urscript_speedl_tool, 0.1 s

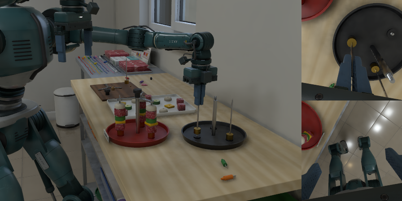R -217 166 976, 0 100 0, -44 0 -90, 110. L 170 354 1127, 0 100 1, 89 0 45, 4. Base. Camera 499, 0 30 95, 100 0 0

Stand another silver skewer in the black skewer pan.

speedl(in_tool([0.000, 0.000, 0.000, 0.00, 0.00, 0.00]), a=5) # right
rq_move(0) # right
speedl(in_tool([0.000, 0.000, 0.000, 0.00, 0.00, 0.00]), a=5) # left
rq_move(255) # left
set_base([0.000, 0.000, 0.00])
